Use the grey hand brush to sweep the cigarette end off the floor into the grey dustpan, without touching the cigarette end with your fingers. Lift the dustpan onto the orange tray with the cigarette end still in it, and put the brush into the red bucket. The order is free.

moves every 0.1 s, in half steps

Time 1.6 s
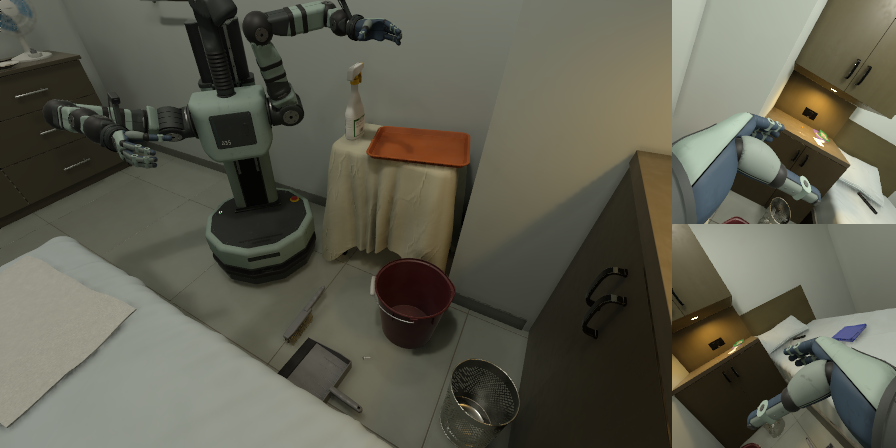C540 R395579419598517506507494400081t513490603i518589604m503590605r489590602e292581487 L527541491501515401400506500080t513510603i518411604m503411605r489410602e440539530

R501498502 L501500502
hold
L501504496500502500500
L498510484502504499500
L496520470504506499500
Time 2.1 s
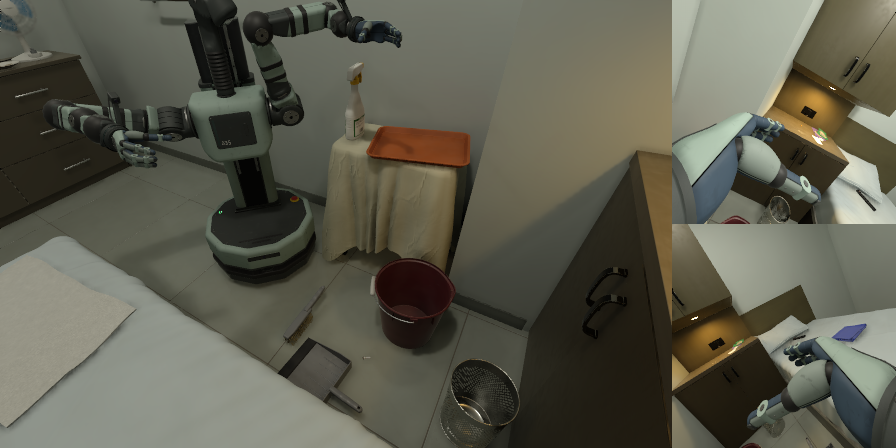C540 R395579420598517506507494400081t513490603i518589604m503590605r489590602e292581487 L527542488499516401400506502080t513510603i518411604m503411605r489410602e440539529

L494528458506510498500e504502491
L492536448508512500500e504502493
L487546439508516500500e505504488
L480556429510518499500e507508481
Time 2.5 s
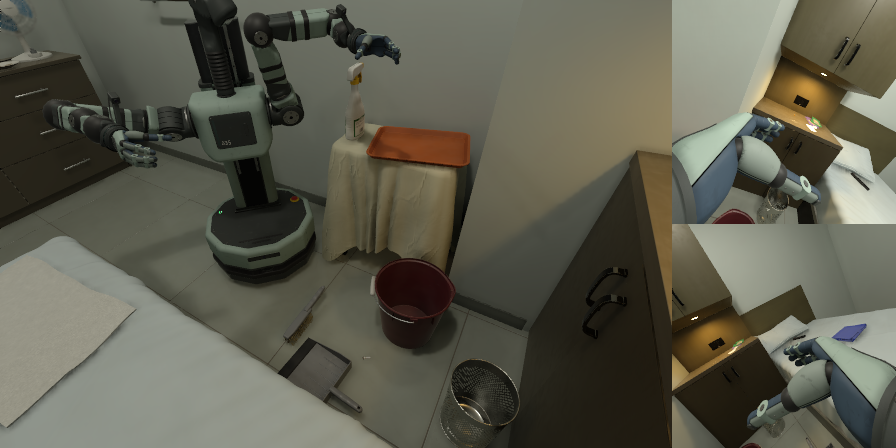C540 R395579419598517506507494400081t513490603i518589604m503590605r489590602e292581487 L524551477490522403401507512080t513510603i518411604m503411605r489410602e441540527

L473566418512520499500e506508477
L465574412512522499500e506508476
L456582411512524499500e507510475
L445594410514526498500e509512473
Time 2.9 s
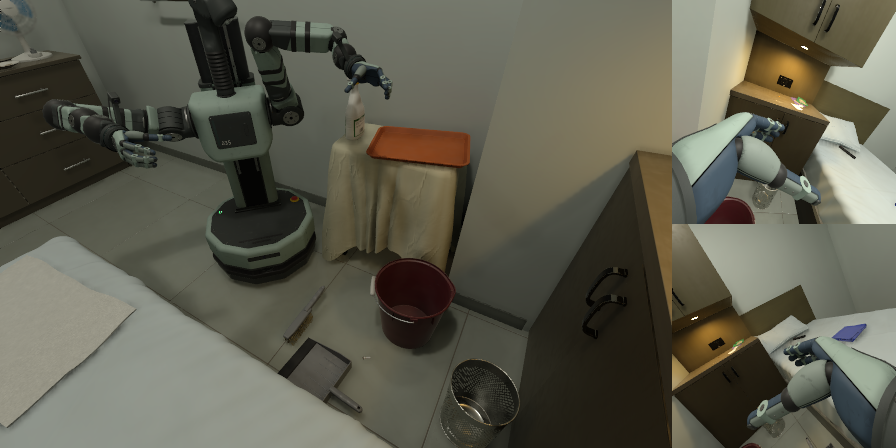C540 R395579419598517506507494400081t513490603i518589604m503590605r489590602e292581487 L515568458475531408404506528080t513510603i518411604m503411605r489410602e442542522

L432602409514528498500e508514471
L428612415514528498500e510516468
L434630421519522501500e515520465
L452652435525512501500e520524459
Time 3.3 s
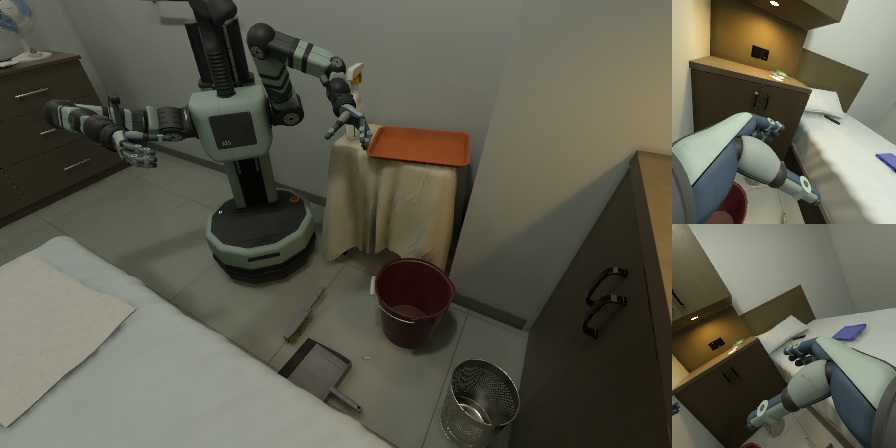C540 R395579419598517506507494400081t513490603i518589604m503590605r489590602e292581487 L501594440460542419411501545080t513510603i518411604m503411605r489410602e444545516

L469676449531502499500e528530451
L480692466534494496500e533536447
L481690485536492494500e535540448
L473682499535494492500e534546451
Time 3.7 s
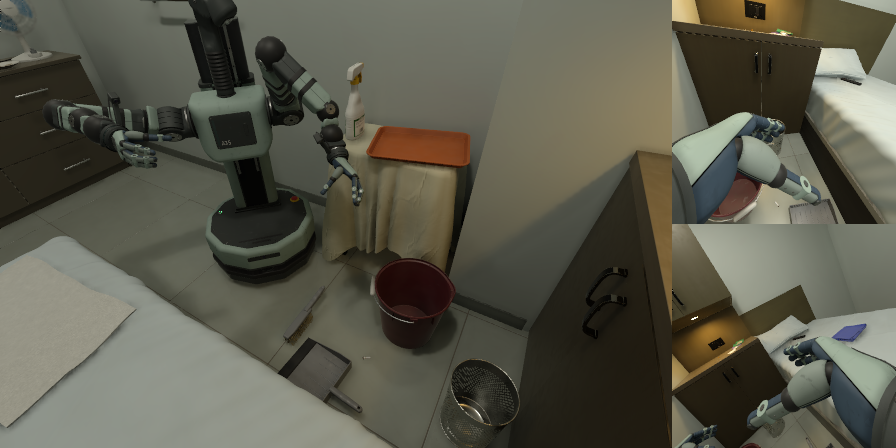C540 R395579419598517506507494400081t513490603i518589604m503590605r489590602e292581487 L496633434463561430409493542080t513510603i518411604m503410605r489410602e451552506

L463668508535498490500e532548451
L453656518532500489500e531550454
L446636524528502488500e528550459
L442620529526504488500e527550463
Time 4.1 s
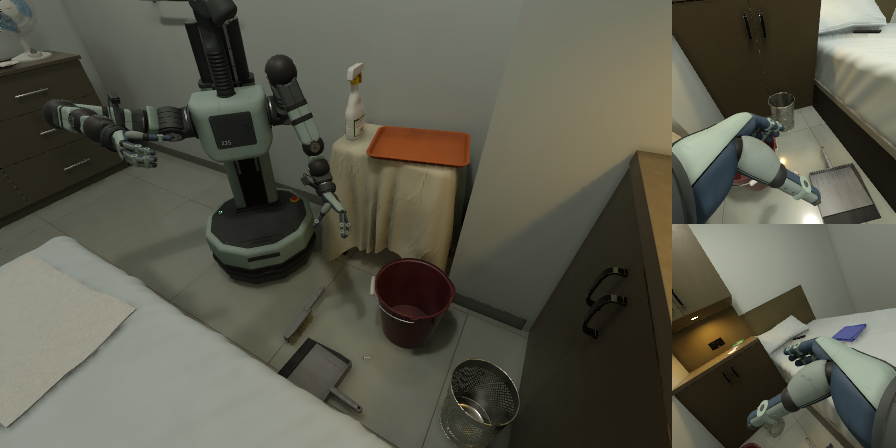C540 R395579419598517506507494400081t513490603i518589604m503590605r489590602e292581487 L486666438468577445409491541080t513510603i518411604m503410605r489410602e458561496

L438602532521506488500e526550468
L437584533517508487500e525550472
L438568530515510487500e524548474
L441552527514510490500e523546479
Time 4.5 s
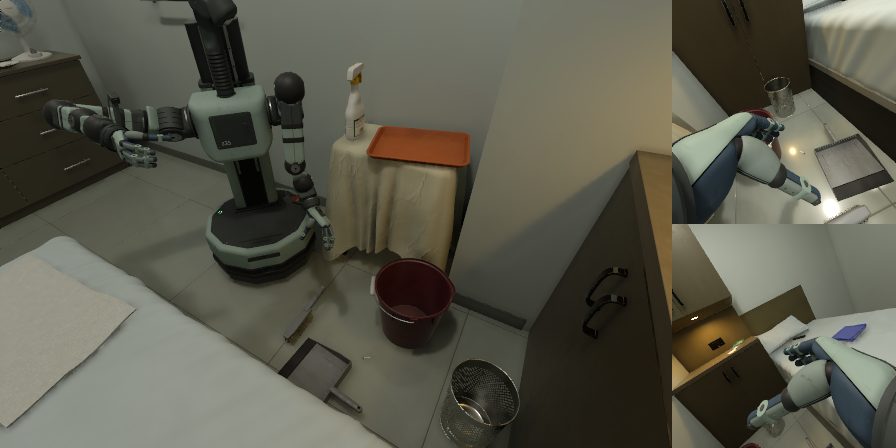C540 R395579419598517506507494400081t513490603i518589604m503590605r489590602e292581487 L474681444472585455411493544080t513510603i518411604m503410605r489410602e463572490

L444540522510510491500e522544481
L450530521508510491500e518542484
L455518517504510493500e517538487
L460510513502508493500e516534489
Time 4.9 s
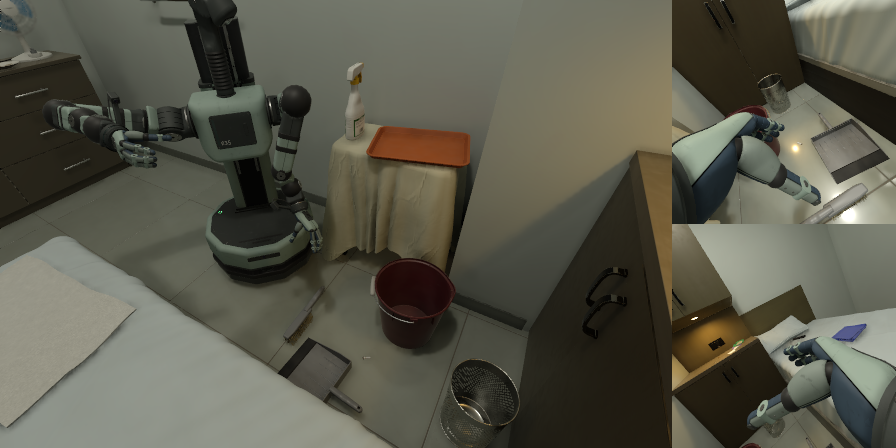C540 R395579419598517506507494400081t513490603i518589604m503590605r489590602e292581487 L462689449474589463414496551080t513510603i518411604m503410605r489410602e467580487

L465506510502508493500e514532492
L471502508501506496500e513528494
L475500507501504496500e511524495
L481498505499504496500e509520495
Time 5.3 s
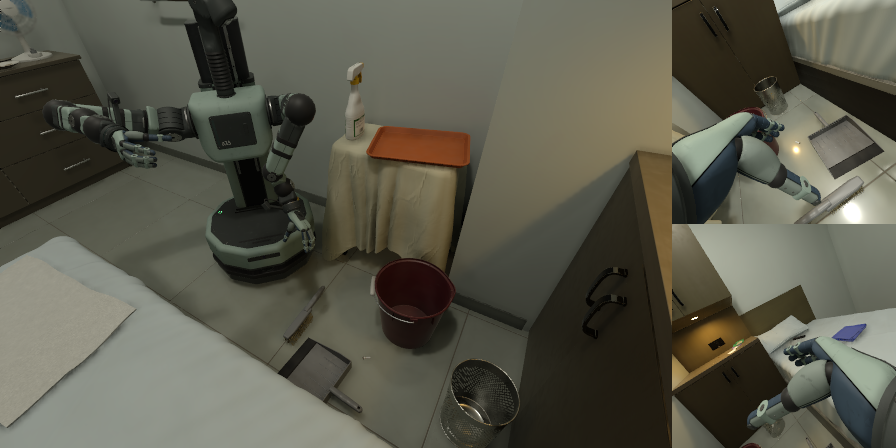C540 R395579419598517506507494400081t513490603i518589604m503590605r489590602e292581487 L456689450477591465416499554080t513510603i518411604m503410605r489410602e469585486

L488498501e510514497
L492498502e506508498
L496498501
hold
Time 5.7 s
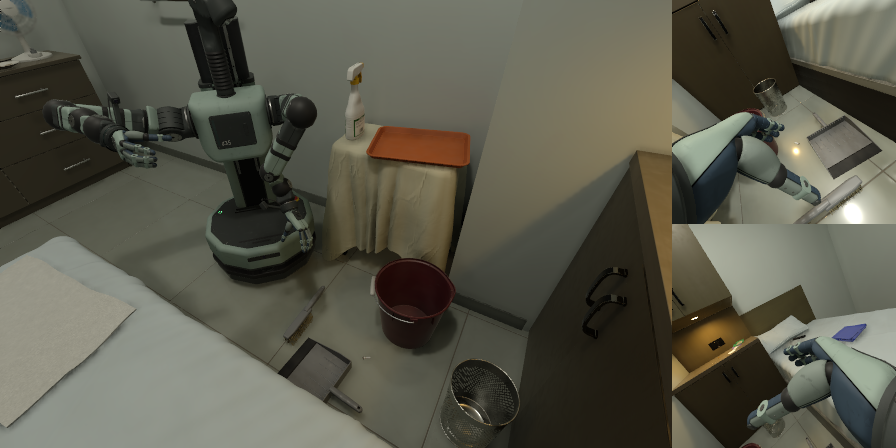C540 R395579419598517506507494400081t513490603i518589604m503590605r489590602e292581487 L455689450477591464416500554080t513510603i518411604m503410605r489410602e470587485

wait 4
L501498504
hold
hold
hold
R501500502 L500500500
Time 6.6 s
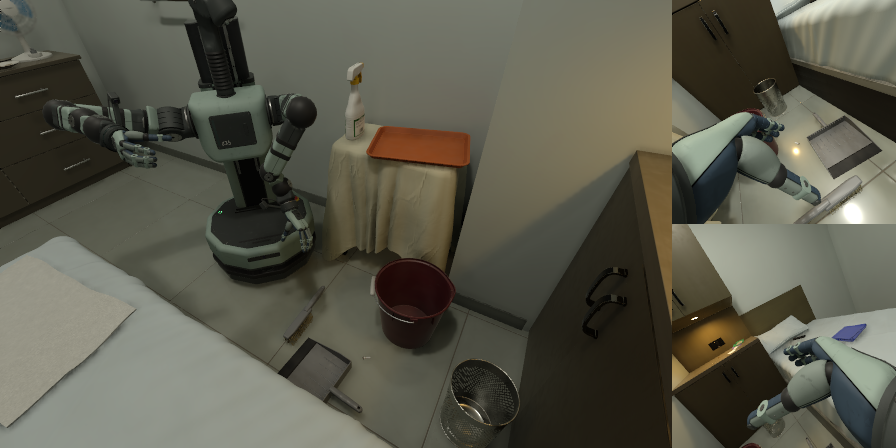C540 R395579419598517506507494400081t513490603i518589604m503590605r489590602e292581487 L455689450477591464416500554080t513510603i518411604m503410605r489410602e470587485

R501506502e501508498 L500506500e502508501
R501514502e501516498 L501514502e502516501
R501522502e501524498 L501524502e502524501
R501528502e502530499 L501530502e502532501
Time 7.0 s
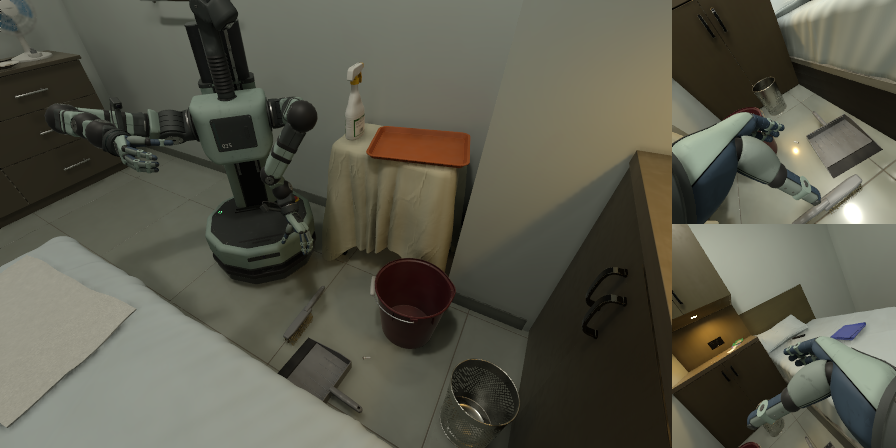C540 R395583419598517506507494400081t513490603i518589604m503590605r489590602e292584487 L455693450477591464416500554080t513510603i518411604m503410605r489410602e470590485

R501538504e502538499 L501538502e502540499
R503544503e501544498 L501544502e500544500
R502550501e501548496 L500550500e499550498
R501554502e499548498 L500554500e499554496
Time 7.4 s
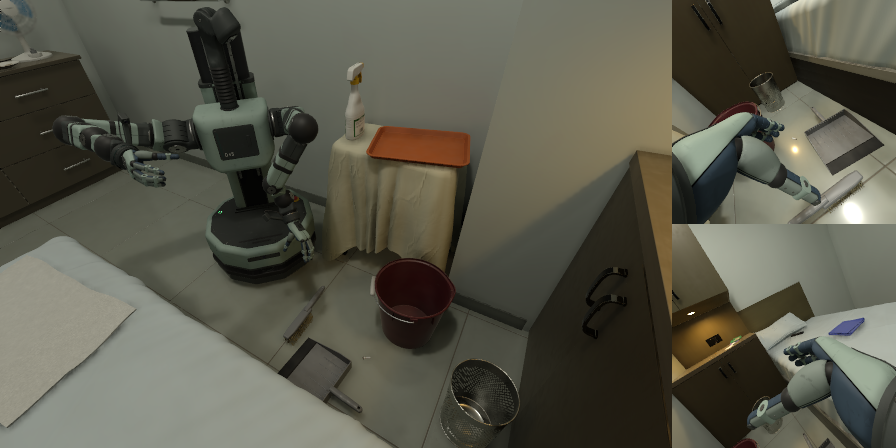C540 R395593419598517506507494400081t513490603i518589604m503590605r489590602e292593487 L455703450477591464416500554080t513510603i518411604m503410605r489410602e470599485

R501548502e499546498 L501548502e501550498
R501542502e501542498 L501542502e502544499
R501536502e502540499 L501536502e502538501
R501542502e502542499 L501542502e500544500
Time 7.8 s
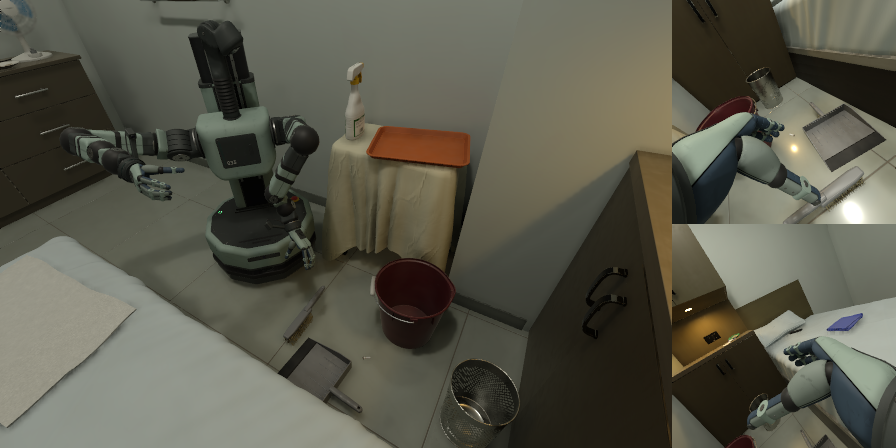C540 R395602419598517506507494400081t513490603i518589604m503590605r489590602e292602487 L455712450477591464416500554080t513510603i518411604m503410605r489410602e470609485

R501544502e501544498 L501546502e500546500
R502542501e501544498 L500544500e500544500
R503540503e501544498 L500542500e502542499
R501540504e501542498 L500540500e502542499
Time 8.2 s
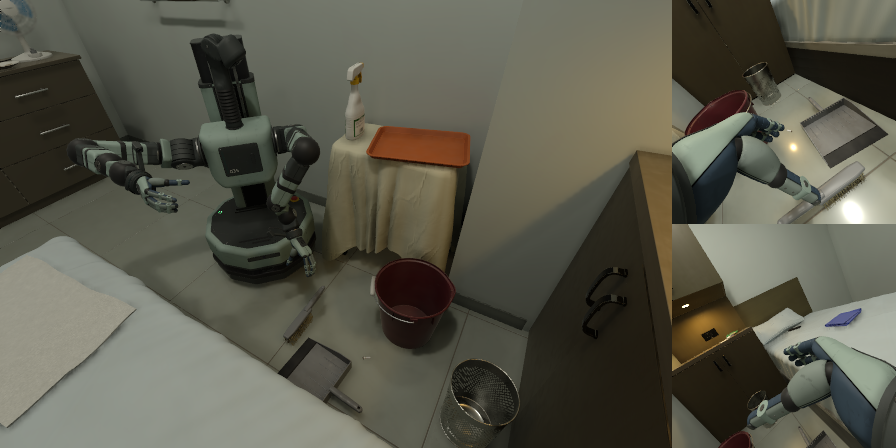C540 R395612420598517506507494400081t513490603i518589604m503590605r489590602e292611487 L455722451477591465416500554080t513510603i518411604m503410605r489410602e470618485

R501536502e502538499 L501536502e502538501
R501538502e502540499 L501538502e501540502
R501544502e501546498 L501544502e500546500
R501544502e501544498 L500544500e500546500
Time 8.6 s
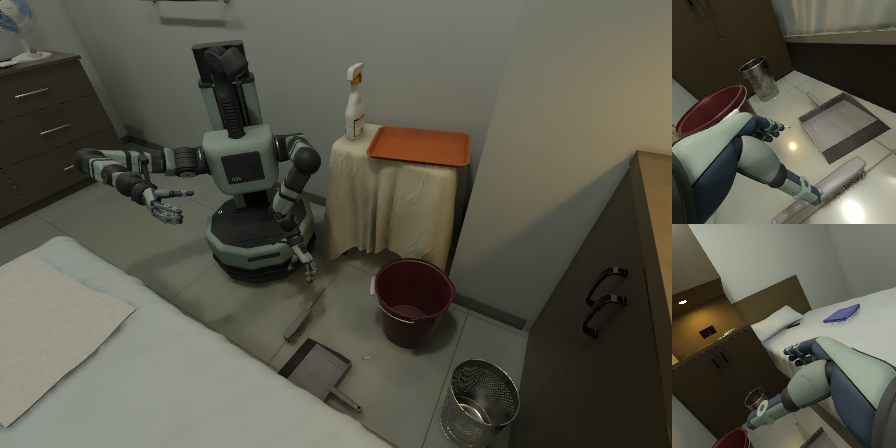C540 R395619420598517506507494400081t513490603i518589604m503590605r489590602e292620487 L455729451477591464416500554080t513510603i518411604m503410605r489410602e470627485

R501540502e502542499 L500540500e502542499
R502542501e501542498 L500542500e502544499
R502538501e501540498 L501538502e502540499
R501536502e502538499 L501538502e500538500
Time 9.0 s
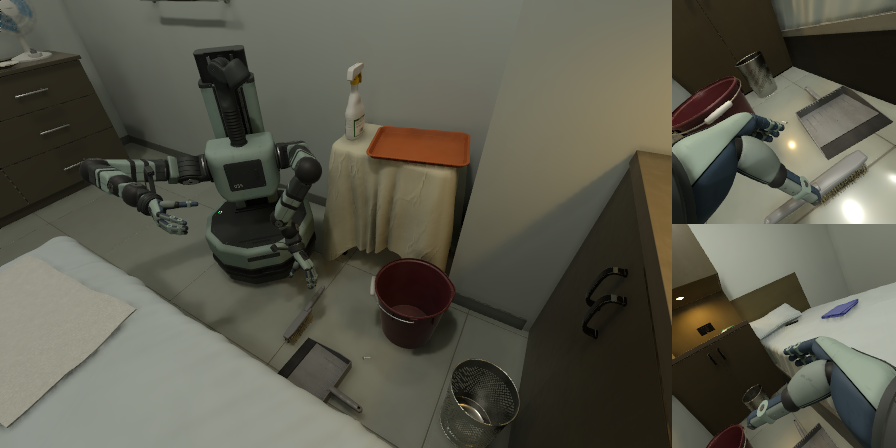C540 R395629419598517506507494400081t513490603i518589604m503590605r489590602e292629486 L455739451477591464416500554080t513510603i518411604m503410605r489410602e470636485

R501538502e502540499 L500540500e500540500
R501544502e501544498 L500544500e500546500
R501540502e501542498 L501540502e502542501
R501538502e502542499 L501540502e502542501
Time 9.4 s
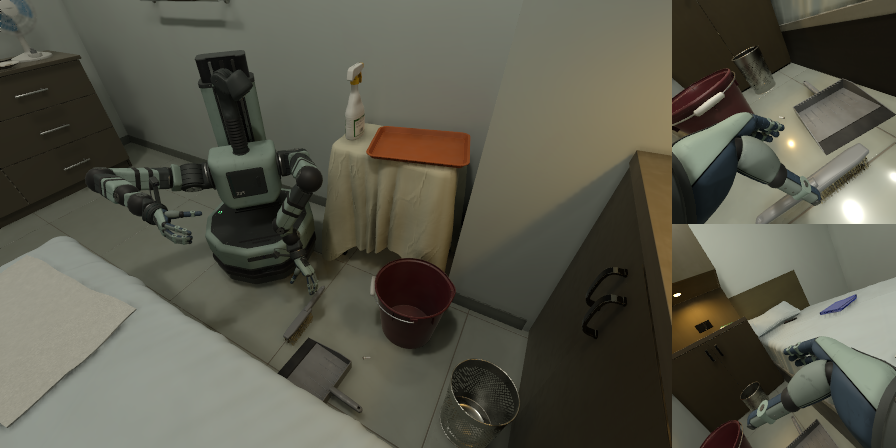C540 R395638420598517506507494400081t513490603i518589604m503590605r489590602e292638487 L455747451477591464416500554080t513510603i518411604m503410605r489410602e470644485

R501542502e502544499 L500542500e500544500
R501546502e501546498 L500546500e500546500
R501542502e501544498 L500544500e500544500
R501540502e501542498 L501542502e502544499
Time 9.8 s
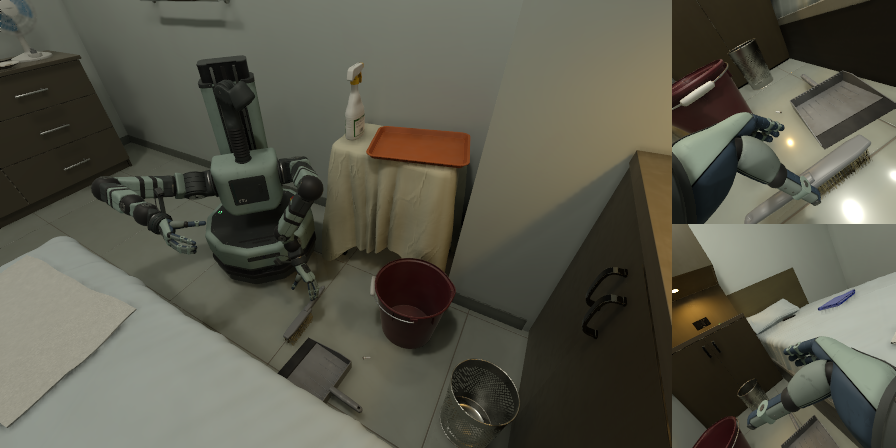C540 R395647420598517506507494400081t513490603i518589604m503590605r489590602e292647487 L455757450477591464416500554080t513510603i518411604m503410605r489410602e470654485

R501538502e501540498 L501538502e502540499
R501538502e501538498 L500536500e500538500
R501536502e502538499 L500536500e500538500
R502534501e502538499 L500536500e501538502
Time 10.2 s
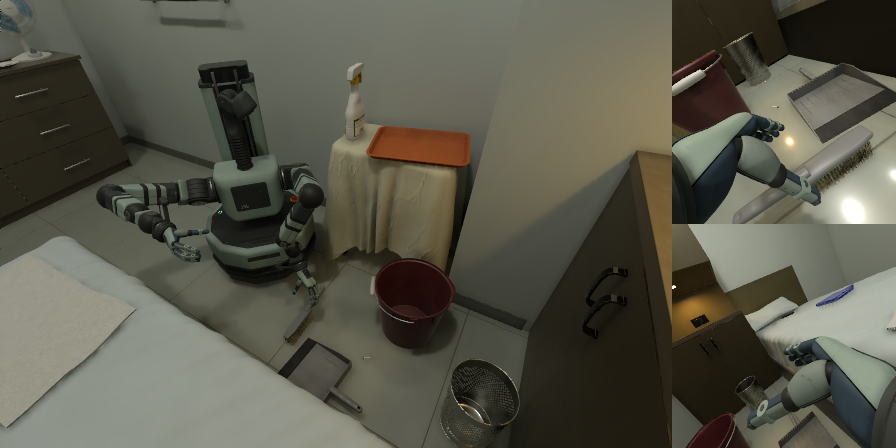C540 R395654420598517506507494400081t513490603i518589604m503590605r489590602e292655487 L455764450477591464416500554080t513510603i518411604m503410605r489410602e470662485

R502530501e504538499 L500532500e503534503
R500522500e502532499 L500524500e503526503
R500514500e502520499 L501514502e502516501
hold
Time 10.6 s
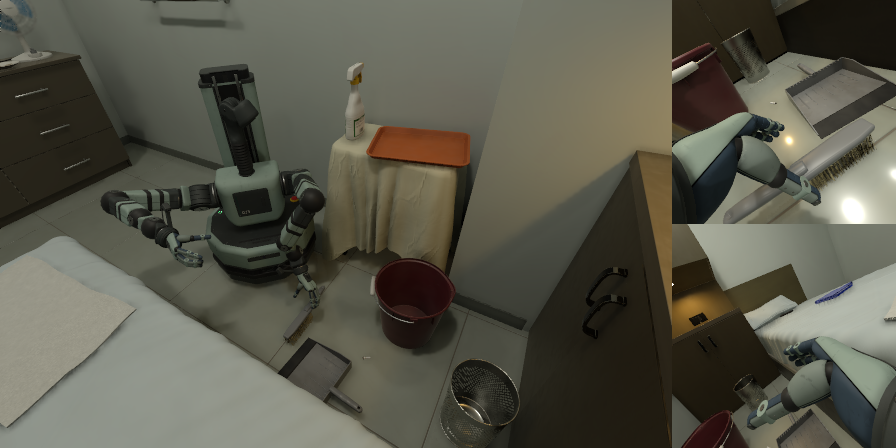C540 R395660419598517506507494400081t513490603i518589604m503590605r489590602e292661487 L455769451477591464416500554080t513510603i518411604m503410605r489410602e470667486

hold
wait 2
R501500502
L500502500t500499500i500501500m500501500r500501500
L498524499t500496501i500504501m500505500r500505500
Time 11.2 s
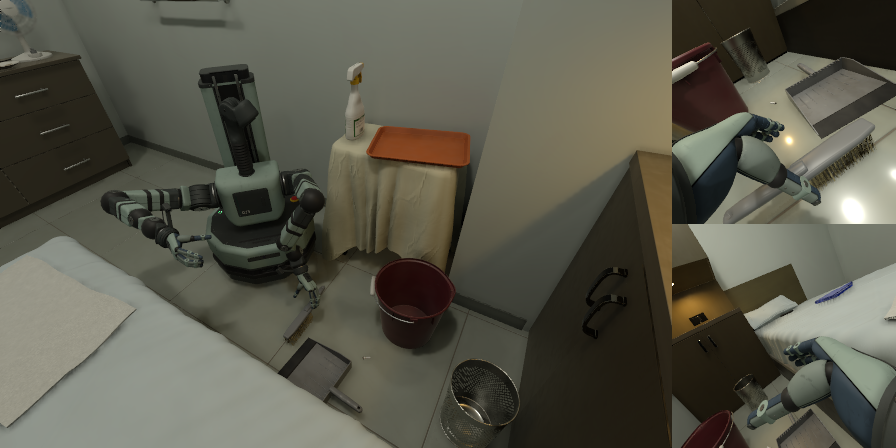C540 R395660420598517506507494400081t513490603i518589604m503590605r489590602e292661487 L455769451477591464416500554080t513510603i518411604m503411605r489410602e470668485

L496550495500498500500t500493501i500507501m500508500r500508500
L495562491500496500500t500490501i500509501m500510500r500510500
L492558488t500489500i500511500m500511500r500510500
L490546488500498500500t500489500i500510500m500511500r500511500
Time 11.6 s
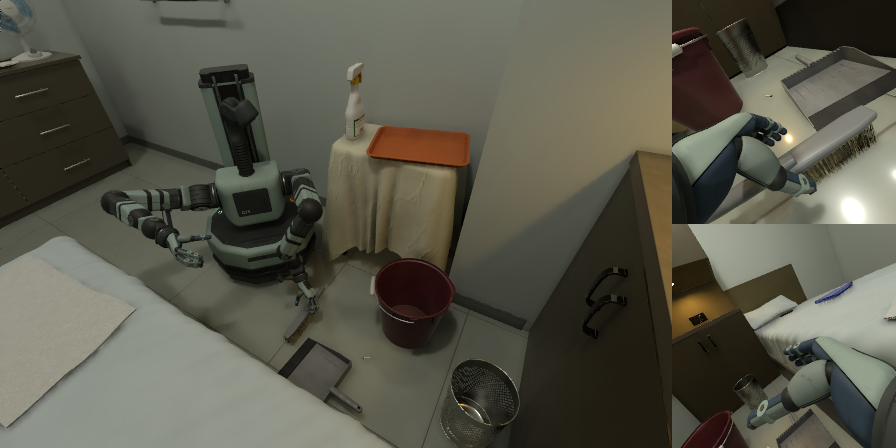C540 R395660419598517506507494400081t513490603i518589604m503590605r489590602e292661487 L454781449478591464415500553065t513500605i518422606m503421605r490421602e467678482

L493534490t500492500i500504500m500502500r500505500
L496520493t500499500m500501500r500501500
Lt500499500i500502500m500502500r500501500
Lt500486499i500507500m500505500r500502500
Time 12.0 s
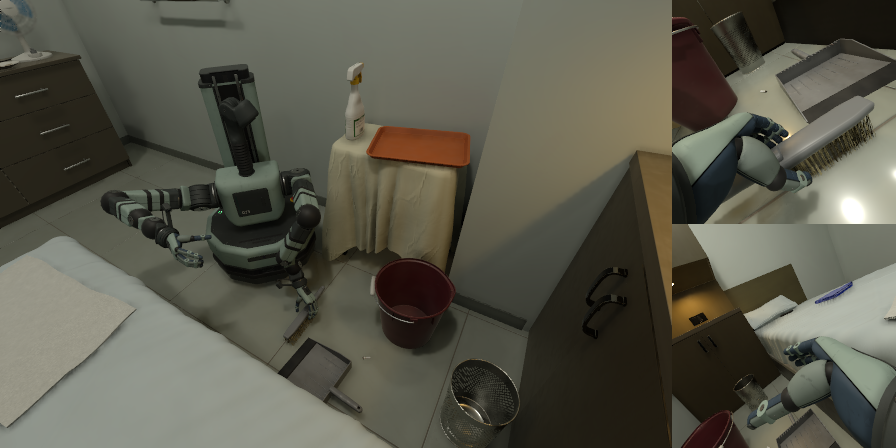C540 R395660420598517506507494400081t513490603i518589604m503590605r489590602e292661487 L453786447478591464415500552055t513494605i518426606m503426605r490426602e466682481

Lt499500500i500499500m500501500r500501500
Lt499500500i500501500m500502500r500502500
Lt500501500i500503500m500505500r500505500
Lt500496500i500504500m500505500
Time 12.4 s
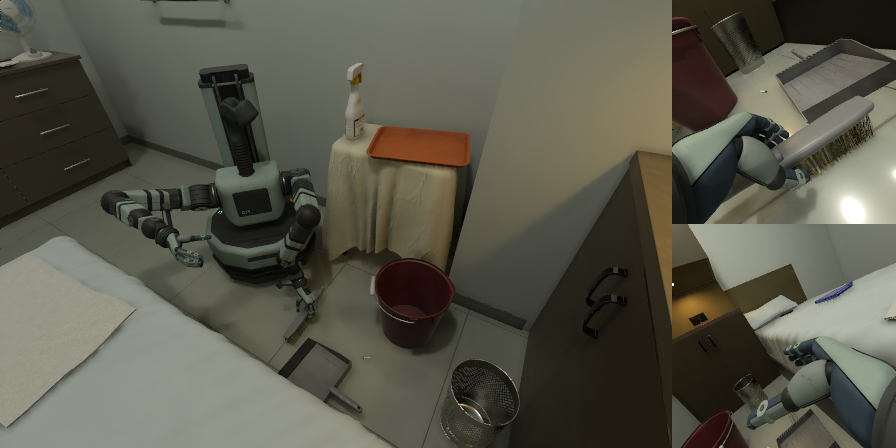C540 R395660420598517506507494400081t513490603i518589604m503590605r489590602e292661487 L453785447478591464415500552048t512490605i518430606m503430605r490429602e466682481

Li500504500m500505500r500505500
Lt500496500i500505500m500505500r500505500
Lt500496500m500505500r500505500
Lt500496500i500505500m500505500r500505500
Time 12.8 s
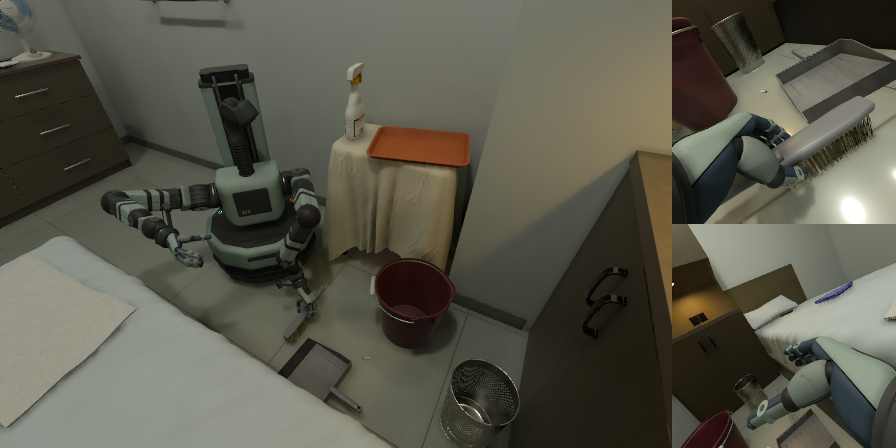C540 R395660420598517506507494400081t513490603i518589604m503590605r489590602e292661487 L453785447478591464415500552037t512485605i518436606m504436605r490436602e466682481

Lt500496500i500506500m500499500r500505500
Lt500501500i500506500r500505500
Lt501493499i500505499m500503499r500506500
Lt502476494i500512497m500509498r500504500
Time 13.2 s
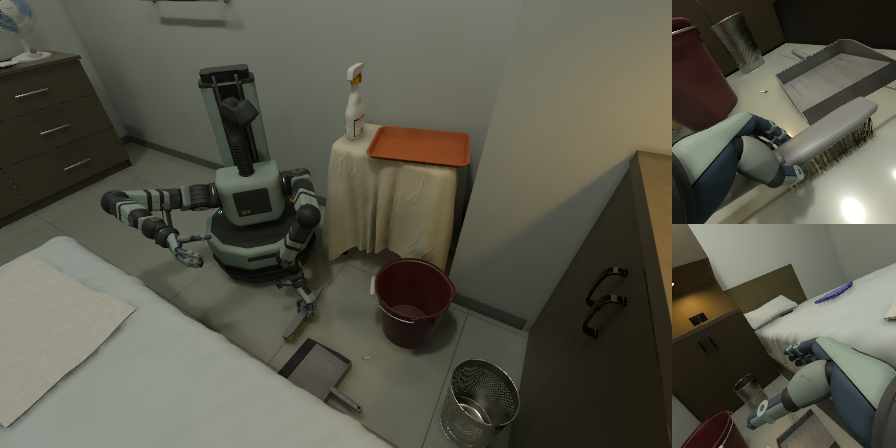C540 R395660420598517506507494400081t513490603i518589604m503590605r489590602e292661487 L453785447478591464415500552035t512485605i518440606m503436605r490441602e466682481

Lt504461484i499519493m500513496r500505499
L500498500t505459481i499523492m500512496r500506498
L501482504t504460481i499524491m500513496r501507498
L507464510500498500500i500525491
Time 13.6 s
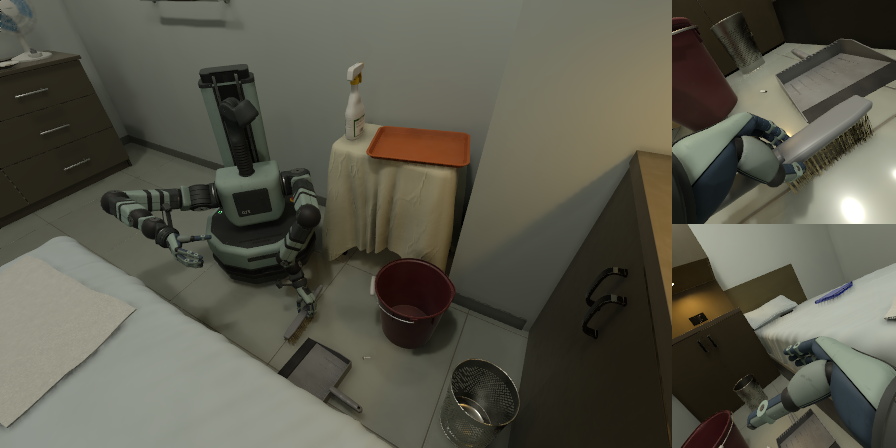C540 R395660419598517506507494400081t513490603i518589604m503590605r489590602e292661487 L453785448478591464415500553029t513481604i517439605m503439605r489442602e466681481

L526456524500488500500
L548460538500478500500i500526491r500504499
L565470544498470499500
L572482542498466499500
